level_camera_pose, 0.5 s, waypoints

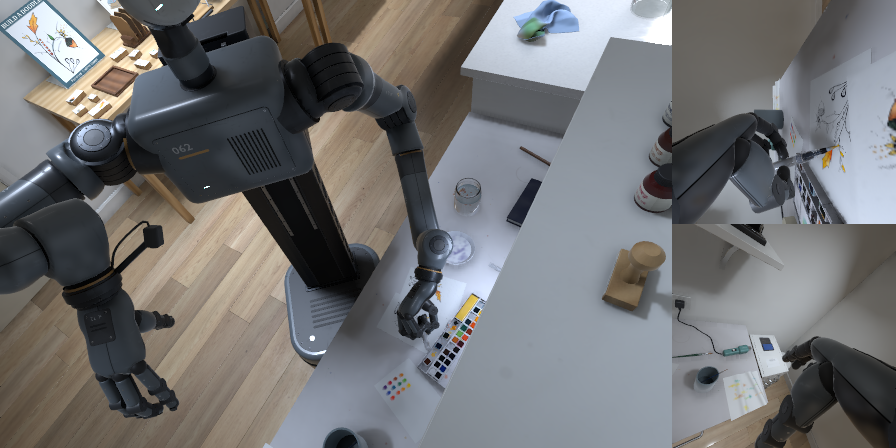R -369 538 154, 0 100 0, 17 0 -98, 96, tips 17 -13 122, 29 106 123, 6 107 125, -18 107 121. L -10 1007 308, 26 66 -70, 87 15 46, 1, tips 17 -33 108, 25 -57 109, 6 -44 69, -13 -41 62. Base. Camera 1796, -19 82 54, 98 22 0
R408634288500600500517500402096t500500500i500500500m500500500r500500500 L497752327526566430587515546001t500500500i500500500m500500500r500500500 B500500500

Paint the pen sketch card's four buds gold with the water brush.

L498752327526566430587515546000t501498499i500502499m500500501
